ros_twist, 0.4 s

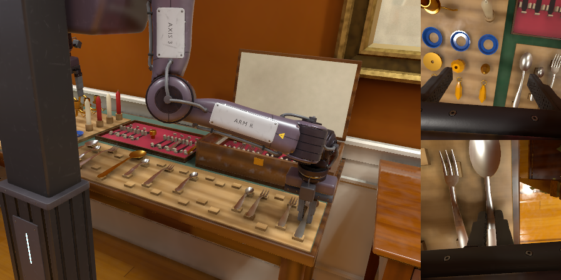R 205 -527 28, 12 0 -99, 0 -100 0, 11. L 295 361 205, 14 5 -99, 3 -100 -5, 110. Base. Camera -560 -612 495, 85 40 -36, 44 -90 5

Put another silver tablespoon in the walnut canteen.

right_twist: {linear: {x: 0.040, y: -0.006, z: 0.175}, angular: {x: -0.27, y: -0.10, z: 0.00}}
right_gripper: {position: 0.009}
left_twist: {linear: {x: 0.000, y: -0.001, z: 0.000}, angular: {x: 0.00, y: 0.00, z: 0.00}}
left_gripper: {position: 0.110}
cmd_vel: {linear: {x: 0.000, y: 0.000}, angular: {z: 0.000}}
